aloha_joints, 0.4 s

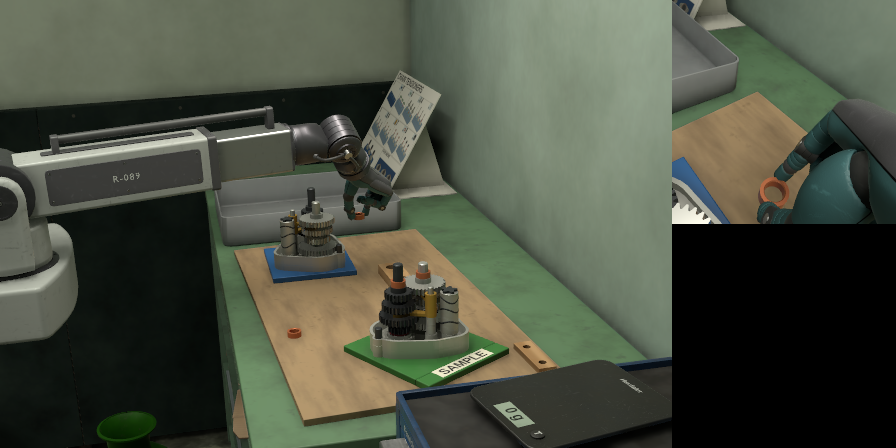R joints -9 91 117 30 -62 -15, 700 216 128, -18 33 -93, 91 41 -3, 4, tips 16 30 122, 16 64 123, 7 33 76, -8 29 69, -17 31 61. Torso joints 680. Base. Camera 305 -1556 695, 18 93 -31, 98 -20 -4
[-0.153, 1.591, 0.117, 0.521, -1.089, -0.263, 0.04, 0.016, 0.030, 0.122, 0.016, 0.064, 0.123, 0.007, 0.033, 0.076, -0.008, 0.029, 0.069, -0.017, 0.031, 0.061, 0.680, 0.000, 0.000, 0.000]

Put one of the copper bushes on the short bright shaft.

[-0.168, 1.677, 0.061, 0.496, -1.164, -0.203, 0.00, 0.017, 0.040, 0.119, 0.017, 0.054, 0.121, 0.007, 0.032, 0.070, -0.008, 0.029, 0.064, -0.016, 0.031, 0.058, 0.680, 0.000, 0.000, 0.000]
